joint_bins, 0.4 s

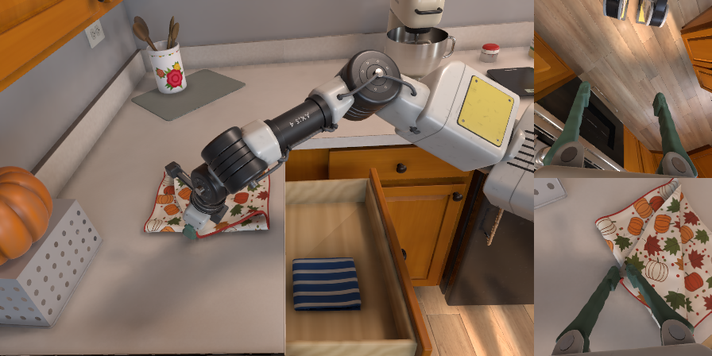R joints -5 135 19 64 -73 9 -17, 624 -795 941, 5 -54 -84, -93 -34 17, 14. L joints 163 1 -96 112 -71 29 -155, 434 -19 902, 0 0 -100, 0 100 0, 124. Torso joints 229. Camera 895 -177 1561, -50 -61 -61, -73 68 -8

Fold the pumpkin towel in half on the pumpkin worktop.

133 125 126 133 127 125 128 0 128 128 128 128 128 128 128 255 128
